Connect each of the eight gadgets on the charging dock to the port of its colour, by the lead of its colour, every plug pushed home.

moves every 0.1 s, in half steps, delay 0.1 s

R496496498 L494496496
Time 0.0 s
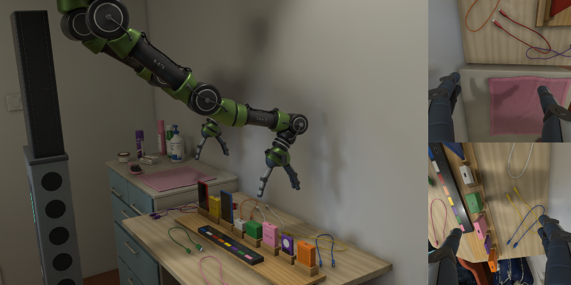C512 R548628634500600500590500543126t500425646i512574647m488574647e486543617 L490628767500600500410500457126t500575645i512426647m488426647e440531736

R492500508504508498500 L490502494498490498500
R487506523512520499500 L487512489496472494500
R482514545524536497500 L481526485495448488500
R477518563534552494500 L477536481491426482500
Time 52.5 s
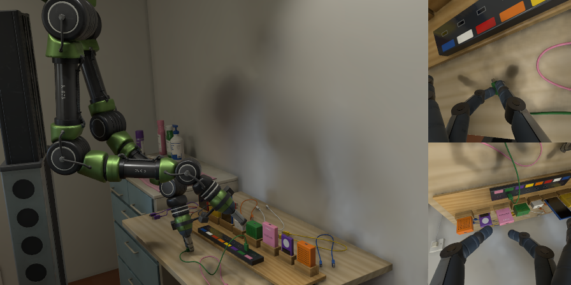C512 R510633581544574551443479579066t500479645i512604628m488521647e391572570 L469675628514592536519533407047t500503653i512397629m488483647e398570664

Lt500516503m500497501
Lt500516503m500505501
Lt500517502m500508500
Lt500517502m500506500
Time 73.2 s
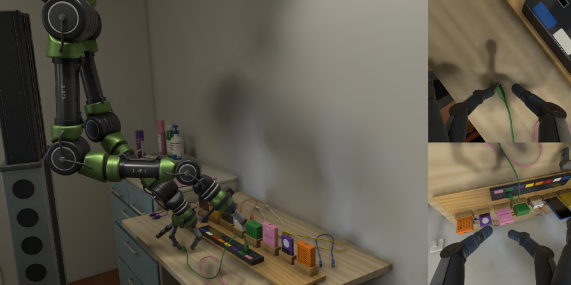C512 R510633581544574551443479579066t500479645i512604628m488521647e391572570 L463676633493597521597511480070t500528646i512397628m488484646e392571667

Lt500491500
Lt500495500m500499501
Lt500498500
hold
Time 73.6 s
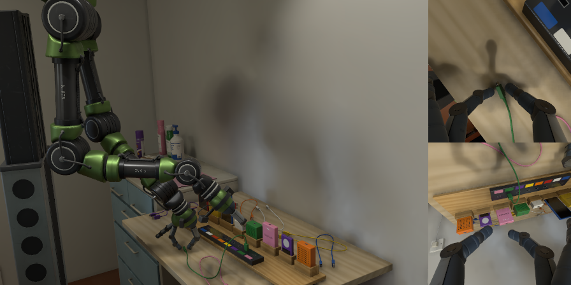C512 R510633581544574551443479579066t500479645i512604628m488521647e391572570 L463676633493597521597511480060t500517646i512397628m488484647e392571667

hold
hold
L498502502500502500500
L499504504500504500500
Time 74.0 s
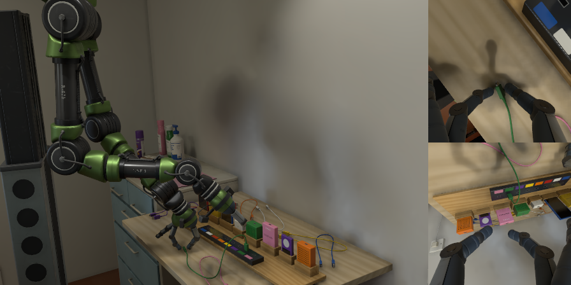C512 R510633581544574551443479579066t500479645i512604628m488521647e391572570 L463676633493597521597511480060t500517646i512397628m488483647e392571667

L499504504
L499504504500504500500
L497504505t500502499
Lt500503499
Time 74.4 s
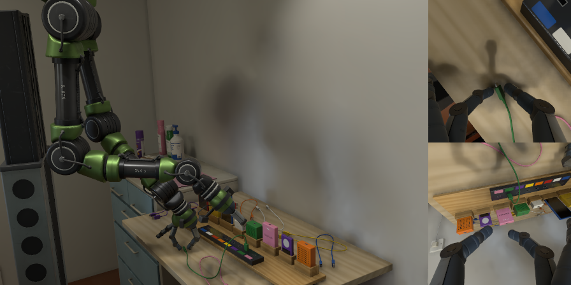C512 R510633581544574551443479579066t500479645i512604628m488521647e391572570 L464677634494597522597511478059t500516646i512397628m488483647e392571667

Lt500504500
Lt500504501
Lt500504502
Lt500504503
Lt500500502m500514496
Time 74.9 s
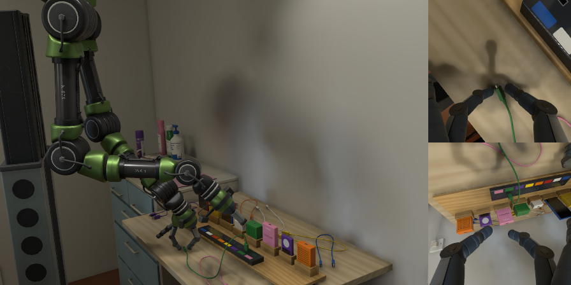C512 R510633581544574551443479579066t500479645i512604628m488521647e391572570 L463677634494597522597511478061t500517645i512397628m488483647e392571667

Lt500485500
Lt500485501
Lt500484500m500506498
Lt500482496m500510496
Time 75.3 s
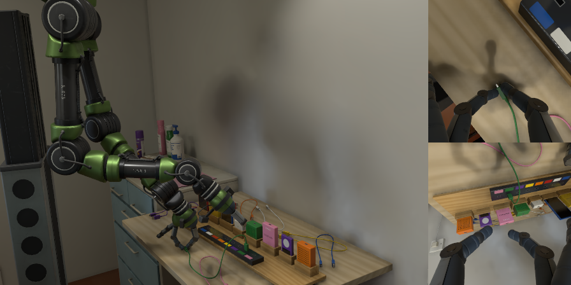C512 R510633581544574551443479579066t500479645i512604628m488521647e391572570 L464676634494598521597511477048t500509647i512397628m488492645e392571667

Lt500482492m500516493
Lt500487490m500521490
Lt500497494m500522489
Lt500503495
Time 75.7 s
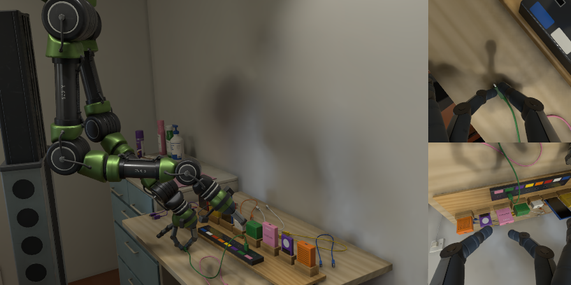C512 R510633581544574551443479579066t500479645i512604628m488521647e391572570 L463677634494597522597511478046t500507646i512397628m488492645e392571667

Lt500503494m500520489
Lt500498493
Lt500491494m500516491
Lt500485496m500513492
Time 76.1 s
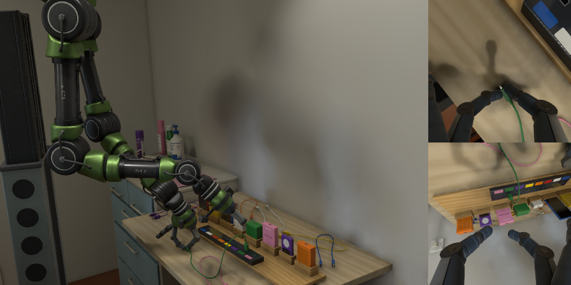C512 R510633581544574551443479579066t500479645i512604628m488521647e391572570 L463677634493597522597512478051t500516642i512397628m488500641e392571667

hold
hold
Lm500515491
hold
L496500501
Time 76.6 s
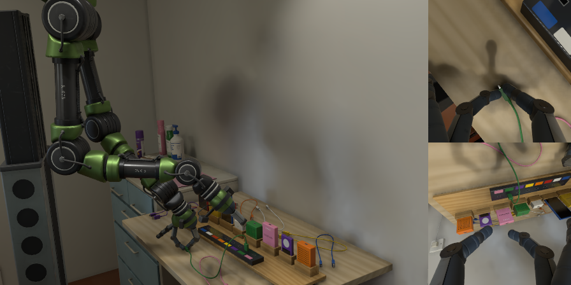C512 R510633581544574551443479579066t500479645i512604628m488521647e391572570 L463677634494597522597511478049t500513644i512397628m488497642e392571667

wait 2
R499494504498496500500 L500478498499494494500
R500486510496492501500 L505458495498486488500
R502474522495482505500 L524440486491474469500
R500466533492472510500 L545434478486466452500
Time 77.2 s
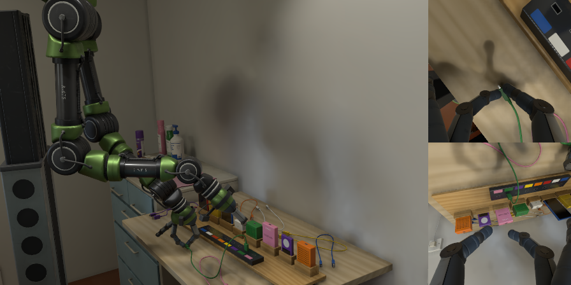C512 R510631583541575551440480577066t500479645i512604628m488521647e391572570 L465672633499598520599504484049t500513644i512397628m488497642e389572669

R495466541492464512500 L566428468473464440500
R488472545492460514500 L579422462462468434500
R480478546493456516500 L582418457450474436500
R472482548493454517500 L582414455441482441500
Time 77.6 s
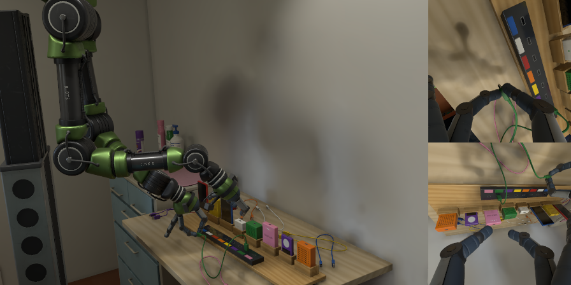C512 R509627590523581555425479563066t500479645i512604628m488521647e396572569 L478659627532595504594468507049t500513644i512397628m488497642e384572673

R465480547493454517500 L579412454431490451500
R463478545495454515500 L575412452422498463500
R466478540496456513500 L567416456421506477500
R473480533497462509500 L556426462425510489500
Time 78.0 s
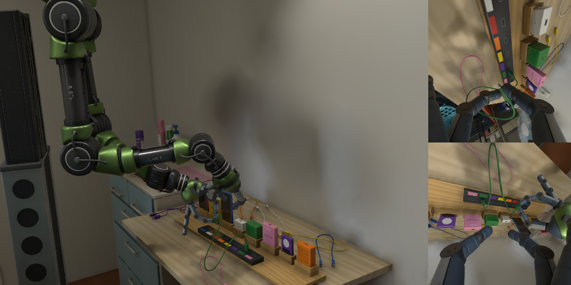C512 R502623597501584554413473542066t500479645i512604628m488521647e401573569 L492644618553578467584454528049t500513644i512397628m488497642e382573675

R483490529499472504500 L542442472443510498500
R492502526498482502500 L527460481460508501500
R497506517 L514476489
L505488495490502500500
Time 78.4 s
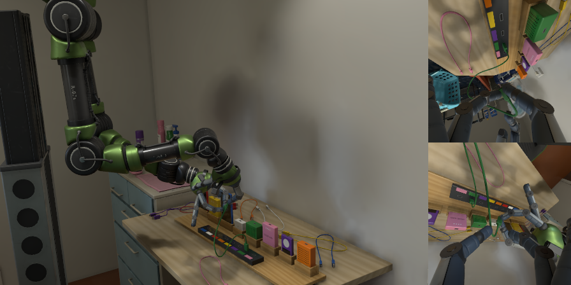C512 R501623602491584553409472531066t500479645i512604628m488521647e403573569 L498636613551565445586463535049t500513644i512397628m488497642e383573675

L500494498
hold
hold
L498498500
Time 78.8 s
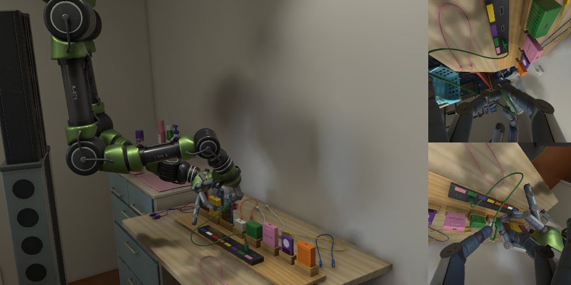C512 R500623602491584553409471530066t500479645i512604628m488521647e403573569 L498635613551565443586463536049t500513644i512397628m488497642e383573675

R498498502
hold
hold
hold
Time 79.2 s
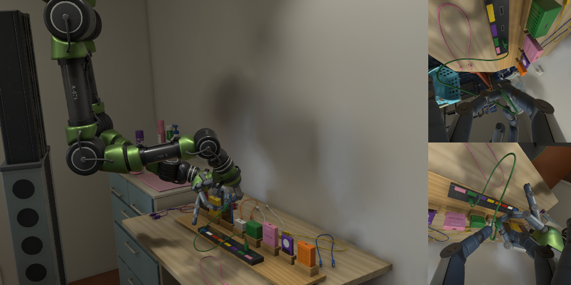C512 R500623602491584553409471530066t500479645i512604628m488521647e403573569 L498635613551565444586463536049t500513644i512397628m488497642e383573675

hold
R498498502 L500498498
hold
hold
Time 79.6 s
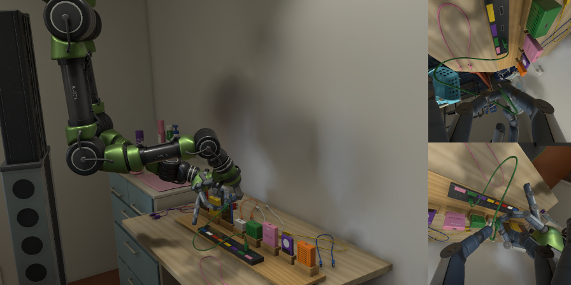C512 R500623602491584553409471530066t500479645i512604628m488521647e403573569 L499635613551565444586463536049t500513644i512397628m488497642e384572674

L498498500
hold
hold
hold
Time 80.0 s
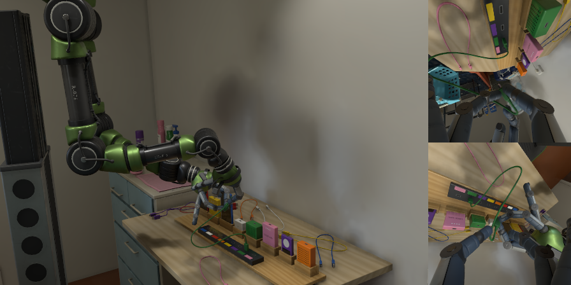C512 R501623603491584553409471530066t500479645i512604628m488521647e403573569 L499635613551565444586463536049t500513644i512397628m488497642e384572674

hold
hold
hold
hold
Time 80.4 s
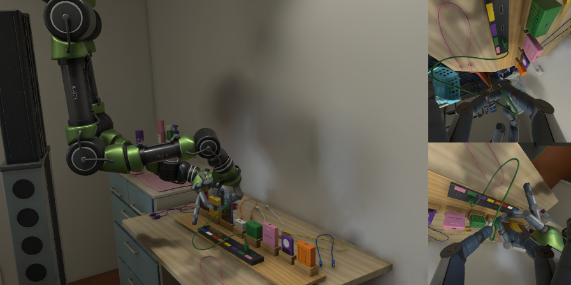C512 R501623603491584553409471530066t500479645i512604628m488521647e403573569 L499635613551565444586463536049t500513644i512397628m488497642e384572674

hold
hold
hold
R499512508500502500500
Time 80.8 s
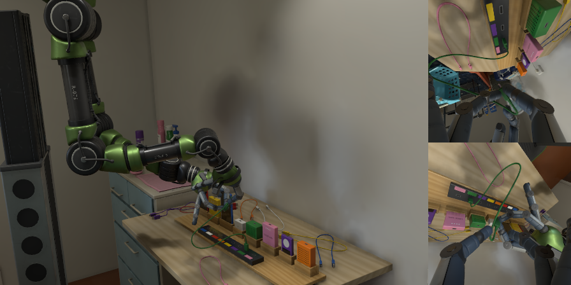C512 R501623603491584553409471530066t500479645i512604628m488521647e403573569 L499635613551565444586463536049t500513644i512397628m488497642e384572674

R501526516500504502500
R502536522498504502500
R502536524498504502500
R502532524
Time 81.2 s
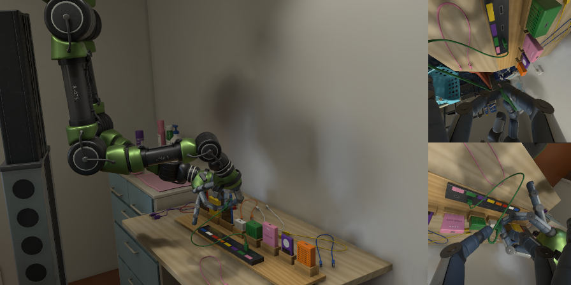C512 R501628606491584553410470532066t500479645i512604628m488521647e405573570 L499635613551565444586463536049t500513644i512397628m488497642e384572674

R499526520
R498516514
hold
hold
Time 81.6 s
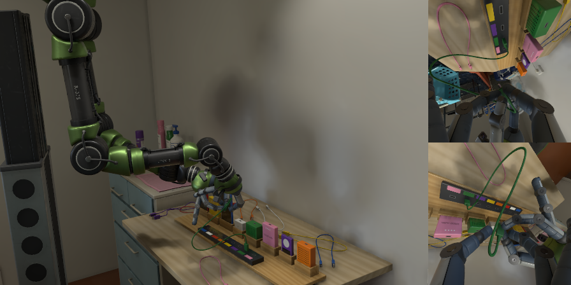C512 R501632608491585553410470533066t500479645i512604628m488521647e405573570 L499635613551565444586463536049t500513644i512397628m488497642e384572674

hold
Rt500505500m500493500
Rt500508500m500477491
Rm500477490
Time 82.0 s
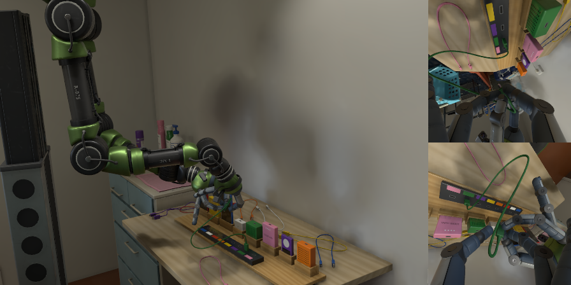C512 R501632608491585553410470533058t500483645i512604628m488514645e405573570 L499635613551565444586463536049t500513644i512397628m488497642e384572674

Rm500479489
Rt500504500m500482489
Rt500506500m500483490
Rt500509499
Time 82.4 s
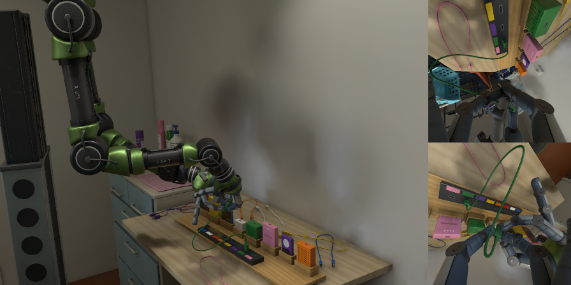C512 R501632608491585553410470533054t500484646i512604628m488507642e405573570 L499635613551565444586463536050t500513644i512397628m488497642e384572674

Rt500512497m500480487
Rt500514495
Rt500516493
Rt500517491
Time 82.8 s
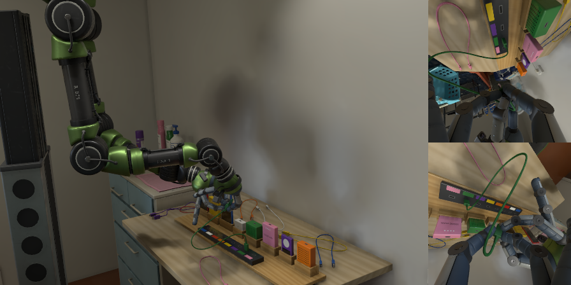C512 R501632608491585553410470533052t500486647i512604628m488508642e405573570 L499635613551565444586463536050t500513644i512397628m488497642e384572674

Rt500518489
Rt500517488
hold
hold
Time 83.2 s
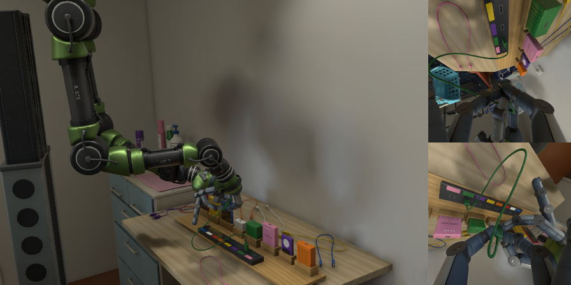C512 R501632608491585553410470533051t500488643i512604628m488509641e405573570 L499635613551564443586463536050t500514644i512397628m488497642e384572674

hold
hold
hold
Lt500507500m500489504
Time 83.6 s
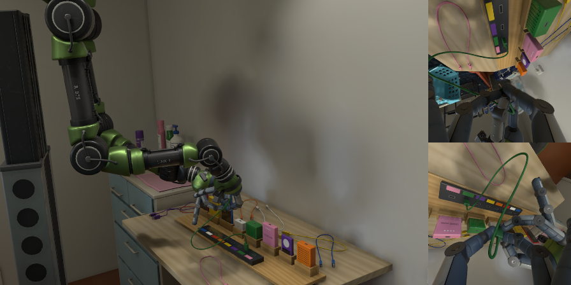C512 R501632608491585553410470533051t500488643i512604628m488509641e405573570 L499635613551564443586463536050t500514644i512397628m488497642e384572674

Lt500511500m500483504
Lt500514499
Lt500505500m500483502
Lt500498501m500491501
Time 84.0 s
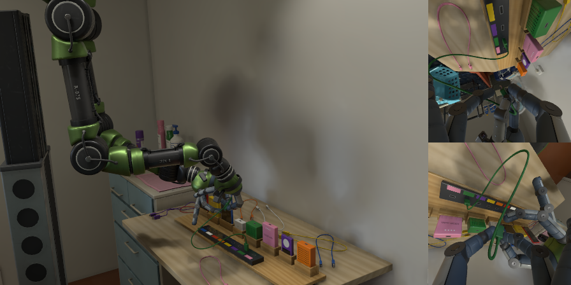C512 R501632608491585553410470533051t500488643i512604628m488509641e405573570 L499635613551565444586463536070t500526644i512397628m488481646e384572674

Lm500497500
Lm500501500
Lm500502500
hold
hold
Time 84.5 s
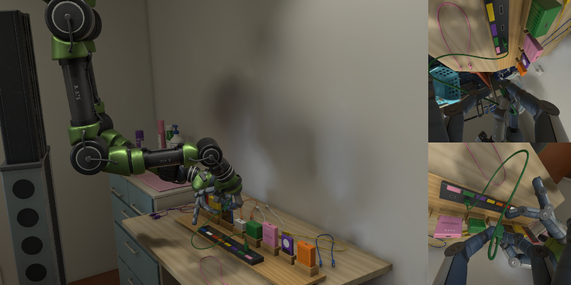C512 R501632608491585553410470533051t500488643i512604628m488509641e405573570 L499635613551565444586463536067t500521645i512397628m488478646e384572675

R495498493499502504500 L498488523507498493500
R496500487493506507500 L506480546514498487500
R513516481478516504500 L538484566528504485500
R531532480463524496500 L574498572538508487500
R542536487461524488500 L588508562532512496500
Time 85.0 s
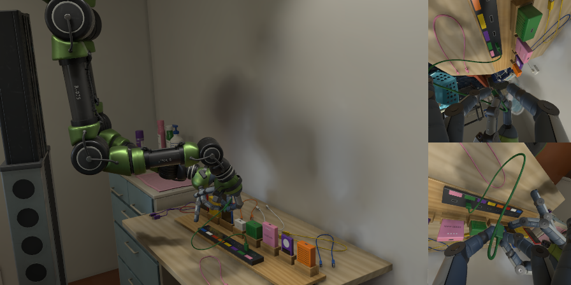C512 R502633606492588547413471540051t500488643i512604628m488509641e408573570 L502633620555567450583454531067t500521645i512397628m488478646e384572675

R544526494466518482500 L583514546519510505500
R540518499472512479500 L571516534508510511500
R533512502476508478500 L551512524505508507500
R521508502483504485500 L527506514
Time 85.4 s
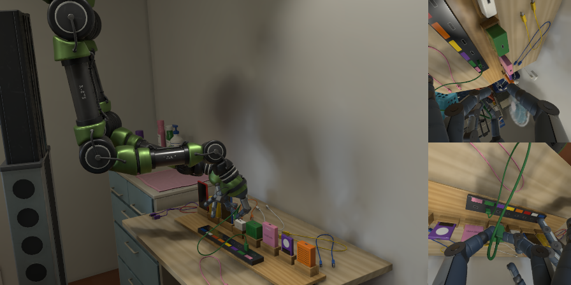C512 R510639604505596529416488553051t500488643i512604628m488509641e411572572 L517636629551573455586453520067t500521645i512397628m488478646e396571672

L509500505
hold
R498498500
hold
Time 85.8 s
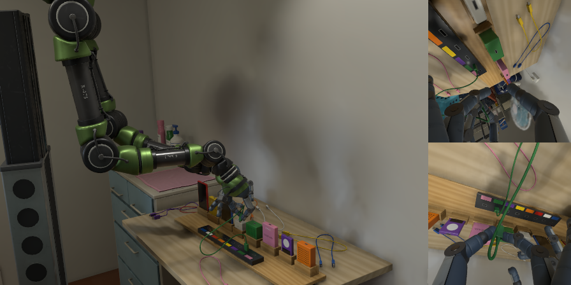C512 R513640604510597524416495555051t500488643i512604628m488509641e411572572 L519636630549574455587453518067t500521645i512397628m488478646e398570672

hold
hold
hold
R500502510492508501500 L517502515499506504500
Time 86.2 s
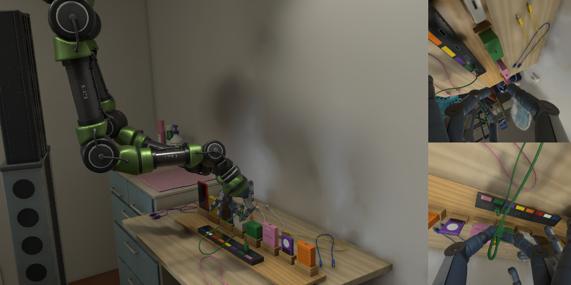C512 R513640604510597524416495555051t500488643i512604628m488509641e411572572 L519636630549574455587453518067t500521645i512397628m488478646e398570672

R502508524486514500500 L536506532496512511500
R512520555487504482500 L559502559488520522500
R522528579489488461500 L568498577480522534500
R532520590493482450500 L566502586475510541500
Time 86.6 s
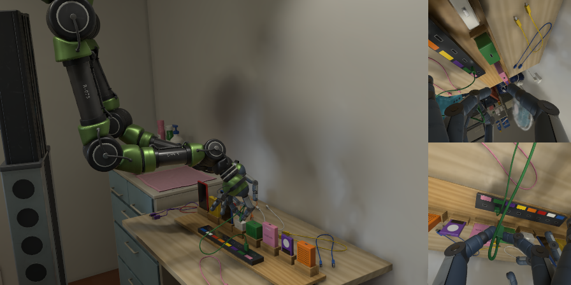C512 R514642609516597517419503558051t500488643i512604628m488509641e414572575 L526637635540576448591461513067t500521645i512397628m488478646e411567674

R539506587497486450500 L553510580479496542500
R537502585505496459500 L532512557488488535500
R529510584509500468500 L516508534498490525500
R517520564509502480500
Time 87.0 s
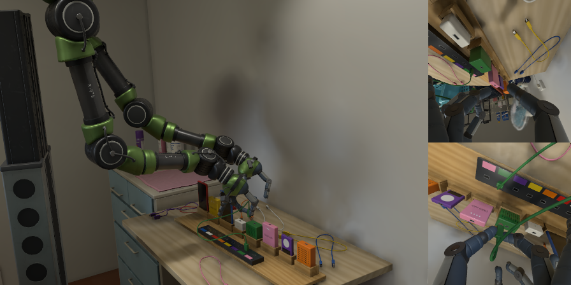C512 R522644624540590517419526552051t500488643i512604628m488509641e417571579 L534639648523576439597484517067t500521645i512397628m488478646e427559678

R508528537507500491500 L499502504
R502522514
L498498498
hold
